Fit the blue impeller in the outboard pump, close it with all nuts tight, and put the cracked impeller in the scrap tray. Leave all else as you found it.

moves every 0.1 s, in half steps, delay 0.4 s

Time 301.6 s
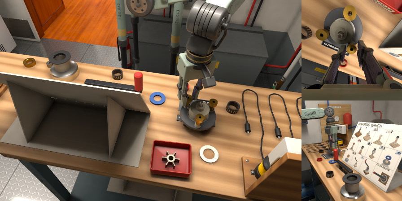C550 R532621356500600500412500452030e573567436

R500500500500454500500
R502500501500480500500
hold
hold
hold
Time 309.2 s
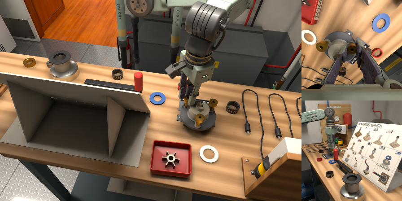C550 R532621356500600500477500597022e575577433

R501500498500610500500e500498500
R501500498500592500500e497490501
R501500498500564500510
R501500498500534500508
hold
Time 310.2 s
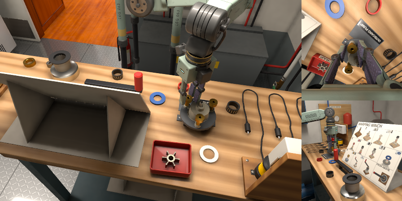C550 R532621356500600500588500547031e575577433

R499498502500394500500
R500500500500392500500
R502500501500390500500
R500500500500392500500
R500498500500390500500e496486505
R500498500500394500500
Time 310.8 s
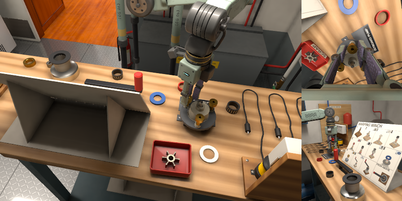C550 R532621356500600500558500582031e575573434

R500500500500392500500e499492504
R500500500500392500500e502502501
R500500500500392500500
R500500500500392500500e503508499
R500500500500390500500e502504501
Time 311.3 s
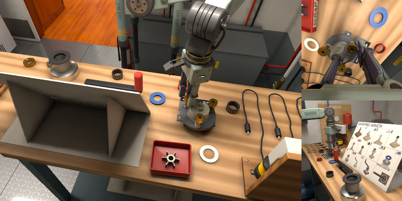C550 R532621356500600500457500591031e573567436

R500500500500392500500e501500503
R500500500500390500500e500500500
R499500502500392500500
R500500500500394500500e503508499
R500498500500392500500e502504501
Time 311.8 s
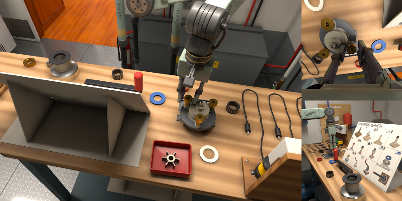C550 R532621356500600500402500517031e573567436

R500500500500394500500e500498500
R500500500501398498500e501502498
R500500500500426500500
R500502500500454500470
R502500501500482500500
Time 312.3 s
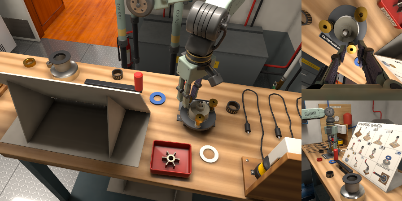C550 R532621356500600500429500430031e573567436

hold
R500500500500506500500
R499500497500520500500
R499500497500556500500
R499500497500592500500
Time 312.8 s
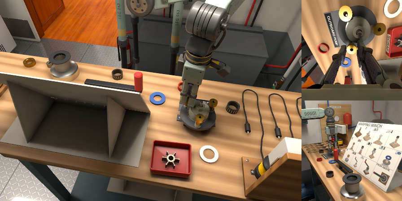C550 R532621356500600500468500405023e573567436

R498500499500610500500
R498500499499614502500
R498500499499618502500
R498500499500620500500
R498500499500616500500e503510499
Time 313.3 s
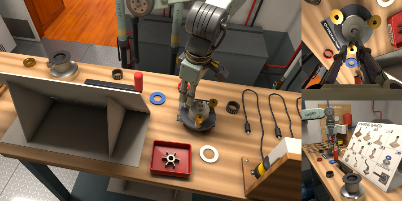C550 R532621356500600500430501428022e574572435

R498500499499616502500
R498500499500618500500e501506498
R498500499500616500500e499494502
R497500501500618500500
R499500502500618500500e499494502
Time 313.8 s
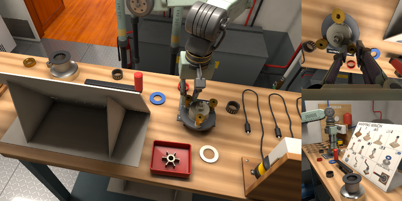C550 R532621356500600500402500522022e576577433

R499500502500618500500e497492501
R499500502500616500500
R499500502500616500500e501506498
R499500502500616500500e499496502
R500500500500616500500
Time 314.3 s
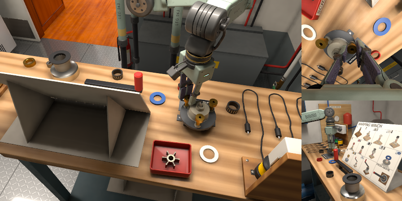C550 R532621356500600500468500595022e575576434

R500500500500610500500e498494499
R500500500500592500500e499490504
R500500500500562500510
R502500501500534500508
hold
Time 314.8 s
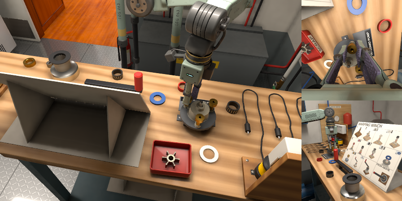C550 R532621356500600500555500583022e576577434

hold
R500500500500492500500
R500500500500456500500
R500500500500418500500
R500500500500396500500
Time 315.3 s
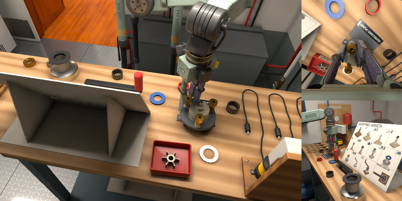C550 R532621356500600500588500547031e576577434

R500500500500394500500
R500500500500390500500
R498498499500390500500
R498498499500390500500e495484503
R500500500500390500500
